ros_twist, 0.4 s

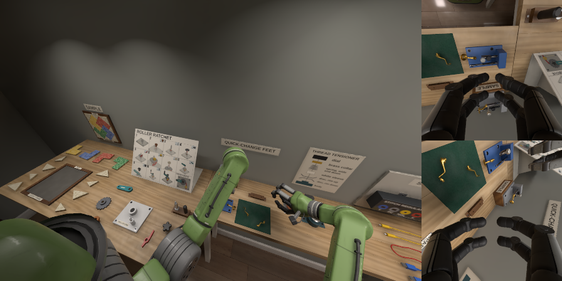R 562 -132 135, 51 65 -56, 19 55 81, 16, tips 18 -16 131, 18 16 131, -18 16 131, -18 -16 131. L 527 104 143, 25 17 -95, 4 98 18, 10, tips 18 13 147, 18 -13 146, -18 -13 147, -18 13 147. Base. Camera 117 28 711, 77 26 -59, 32 -95 0

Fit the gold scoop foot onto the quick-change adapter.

right_twist: {linear: {x: 0.009, y: -0.049, z: 0.020}, angular: {x: 0.12, y: -0.18, z: 0.34}}
right_gripper: {position: 0.015}
right_thumb: {thumb_x: 0.000, thumb_y: 0.000, thumb_z: 0.000}
right_index: {index_x: 0.000, index_y: 0.000, index_z: 0.000}
right_middle: {middle_x: 0.000, middle_y: 0.000, middle_z: 0.000}
right_ring: {ring_x: 0.000, ring_y: 0.000, ring_z: 0.000}
left_twist: {linear: {x: 0.006, y: -0.168, z: -0.064}, angular: {x: 0.29, y: 0.14, z: 0.21}}
left_gripper: {position: 0.010}
left_thumb: {thumb_x: 0.000, thumb_y: 0.000, thumb_z: 0.000}
left_index: {index_x: 0.000, index_y: 0.000, index_z: 0.000}
left_middle: {middle_x: 0.000, middle_y: 0.000, middle_z: 0.000}
left_ring: {ring_x: 0.000, ring_y: 0.000, ring_z: 0.000}
cmd_vel: {linear: {x: 0.000, y: 0.000}, angular: {z: 0.000}}
